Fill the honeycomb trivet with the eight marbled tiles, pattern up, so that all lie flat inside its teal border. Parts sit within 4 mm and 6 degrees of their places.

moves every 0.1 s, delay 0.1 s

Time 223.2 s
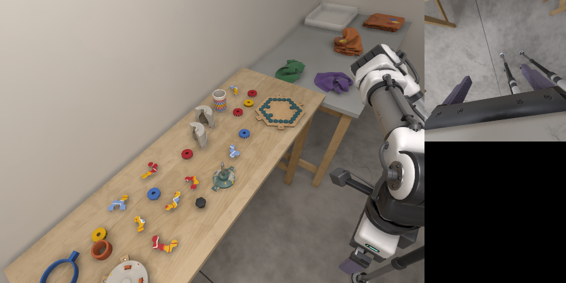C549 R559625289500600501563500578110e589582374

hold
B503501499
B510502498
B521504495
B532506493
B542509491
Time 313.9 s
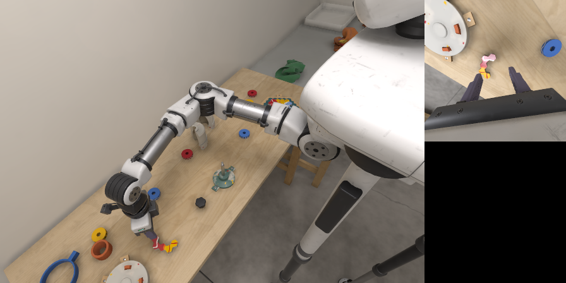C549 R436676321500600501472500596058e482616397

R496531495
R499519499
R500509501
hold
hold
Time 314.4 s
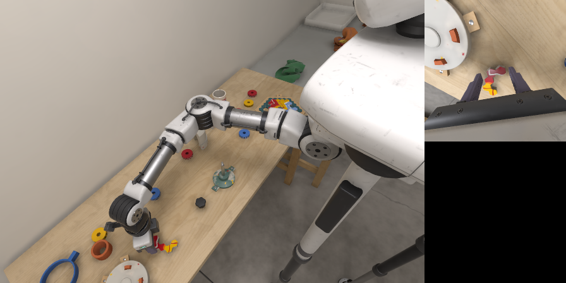C549 R433693315500600500472500596058e480623392

R500500500
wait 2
R500506501
R500510501
R499512501
R499511500
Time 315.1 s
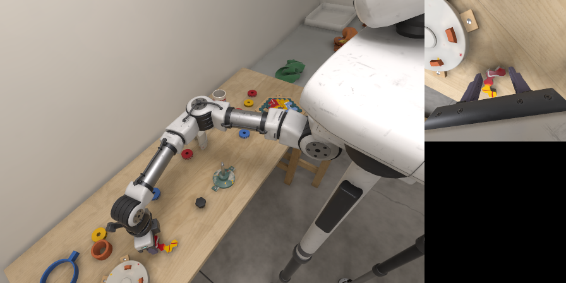C549 R433695315500600500472500596058e480624392

R500509500
R500505500
hold
hold
hold
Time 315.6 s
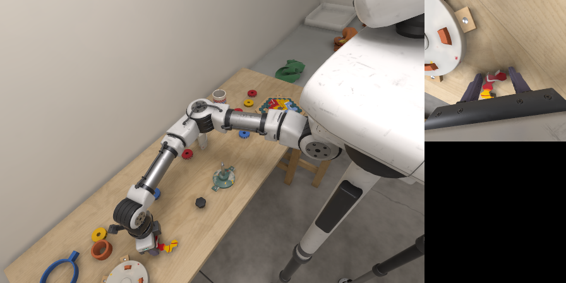C549 R433699315500600500472500596058e480627392

hold
hold
R500498501
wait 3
R500497500500500500477
hold
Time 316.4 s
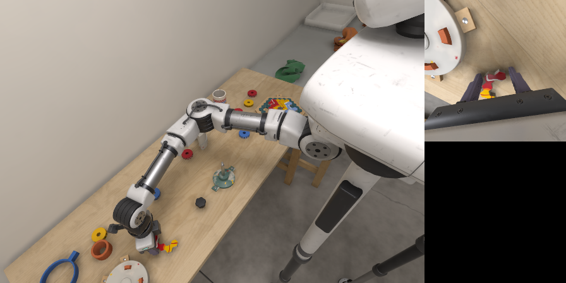C549 R433698315500600500472500596058e480626392

hold
hold
hold
hold
R500499499
R500492500
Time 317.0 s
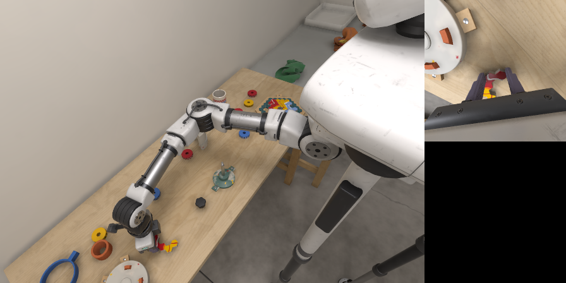C549 R433697315500600500472500596044e480626392

R501482501
R505468506
R510458512500499500500e507477516
R517453523e514473527
R525455533e521475536
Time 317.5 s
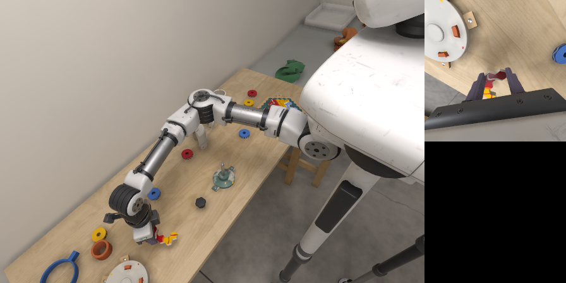C549 R436683319499600500471500596044e481620396

R532461541e528479543
R536469546500499499500e534483545
R538476549e539488546
R538481551500499499500e544491545
R539485551e549493543
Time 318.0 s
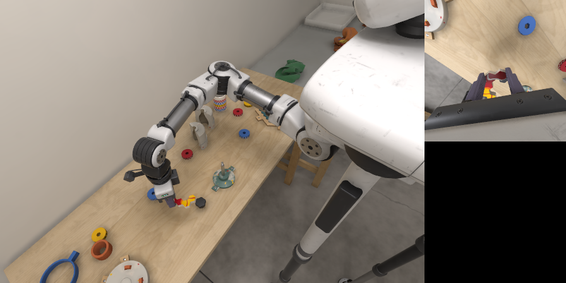C549 R453665342499600500470500595044e497610418

R540488552501499499500
R540491552501499500500
R540494552500499500500e562504534
R540496553500499499500e567505530
R541498553500499499500e570507524
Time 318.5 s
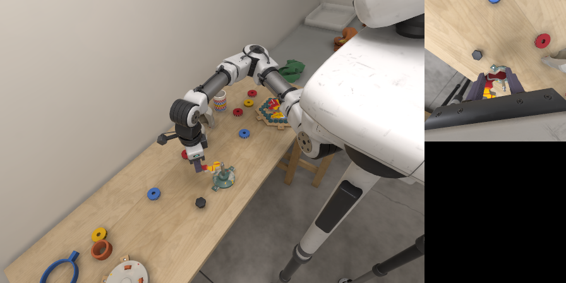C549 R473660369499600500469500595044e526609439

R541499552e573509518
R540501553500499500500e575512512
R540502553e575515505
R540504553501499500500e576508498
R540505552e576496490
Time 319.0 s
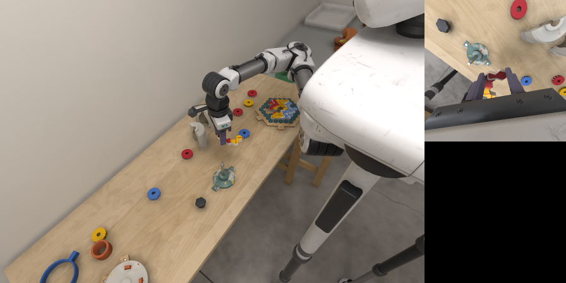C549 R494660397500600499467500594044e565614448

R540506552500499499500e571499484
R540507552500499499500e565509481
R540509552500499500500e560515477
R539510552501499500500e552514476
R539512551e545514476
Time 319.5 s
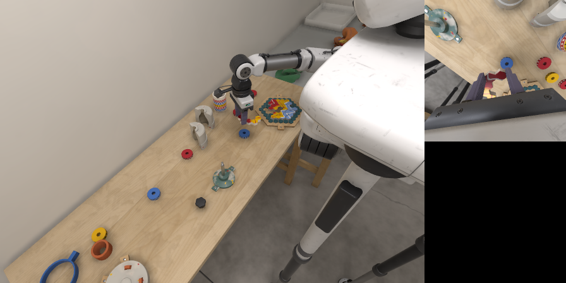C549 R515664425500600499465501594044e602618440

R539514551
R539516551500499500500e532513476
R538518550e526511479
R537521549e520511482
R535526548e515511486
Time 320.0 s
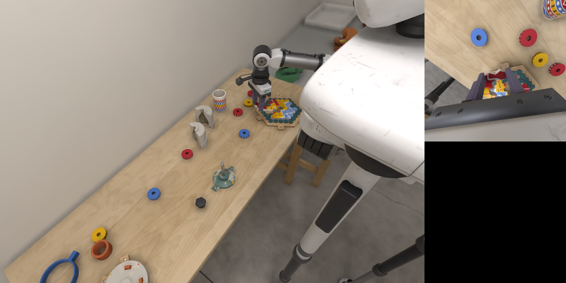C549 R536672451500600499464501593044e621625427

R531530543501500500500
R523532532
R513530519
R505522509
R501513503
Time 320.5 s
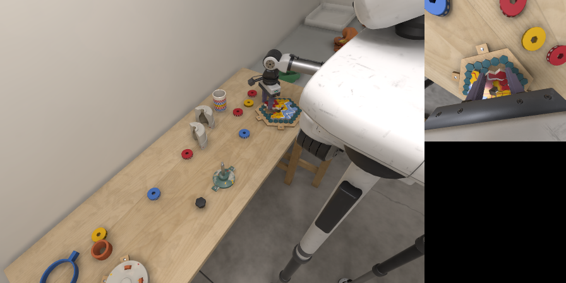C549 R548687468500600500464500593044e626632422

hold
R499501500
hold
hold
hold
hold
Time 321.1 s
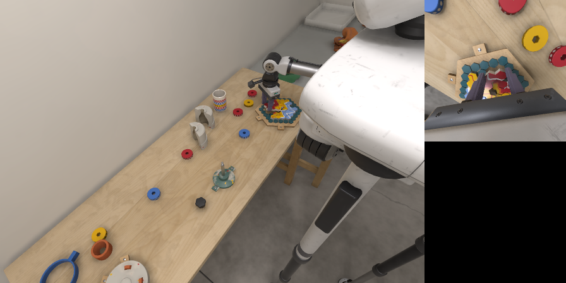C549 R548690468500600500463500593044e626634422

hold
R500501500
R500502500
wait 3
R500501499
R500504499500499499500
R500505499500498499500
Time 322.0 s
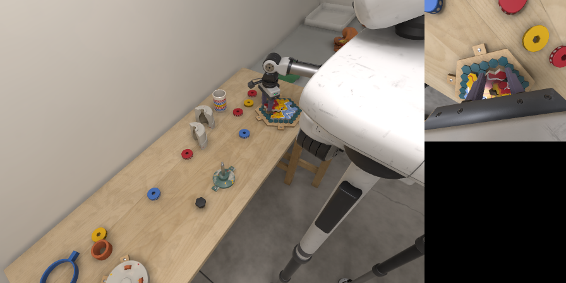C549 R548690468500600500463500593044e626635422

R500506500
R500506500
R500506500
R500505500
R500505500
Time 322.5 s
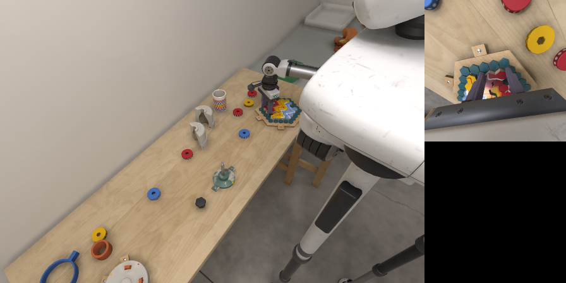C549 R548693468501600500462500592044e626636422

R500505500
hold
hold
R500500500
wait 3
R500500500500500500510
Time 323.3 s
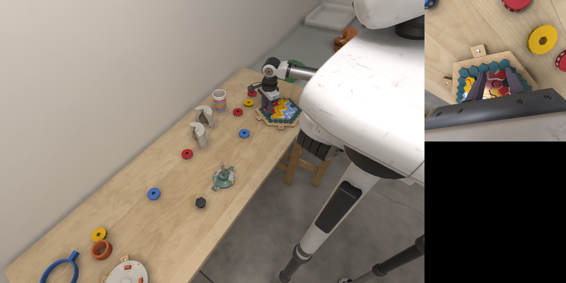C549 R548695468501600500462500592044e626637421

R500500500500500500508
hold
hold
hold
R500496500
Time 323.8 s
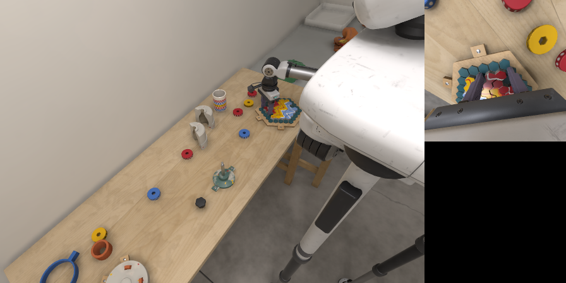C549 R548695468501600500462500592052e626637421

R500490500
R500476500
R500463500
R500453499e501476503
R501450499e499473504
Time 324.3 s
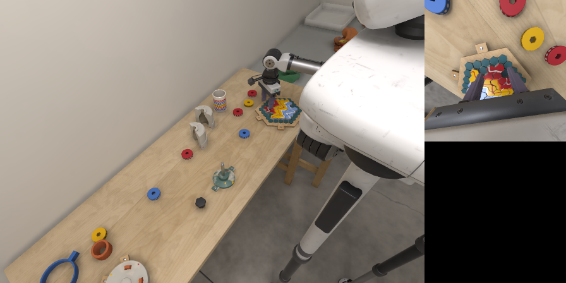C549 R548683468501600500462500593052e626633422

R500453499e499470503
R500459500e499461501
R500467500e500465499
R500477500
R500486500
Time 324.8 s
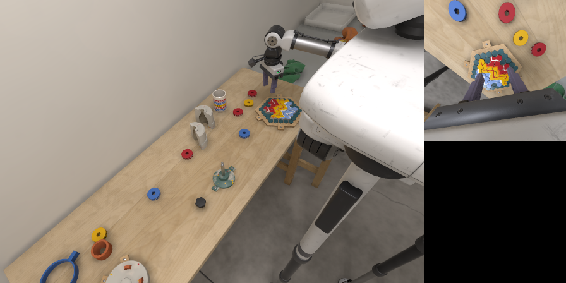C549 R548661468501600500462500593052e626616423

R500493500
hold
R500499500
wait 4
R500499500
hold
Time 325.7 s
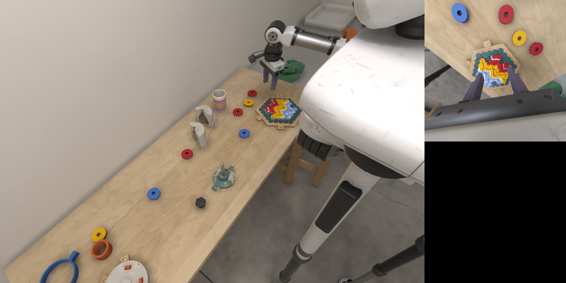C549 R548658468501600500462500593052e626614423

R500499500
hold
hold
hold
hold
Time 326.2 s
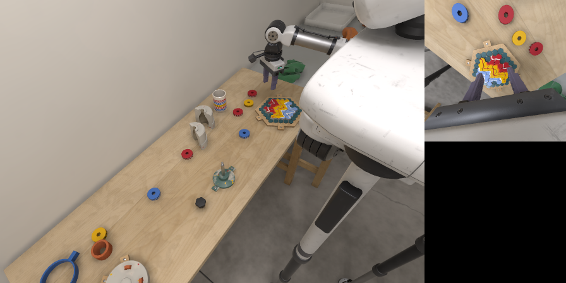C549 R548658468501600500462500593052e626614423

hold
hold
hold
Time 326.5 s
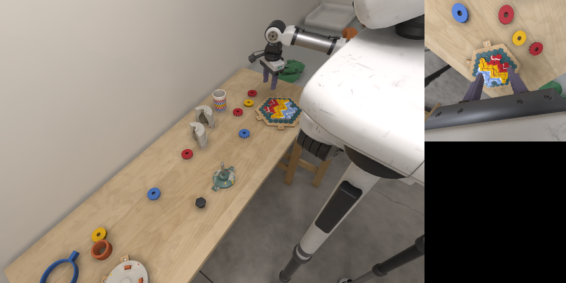C549 R548658468501600500462500593052e626614423

hold
hold
hold
hold
hold
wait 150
done
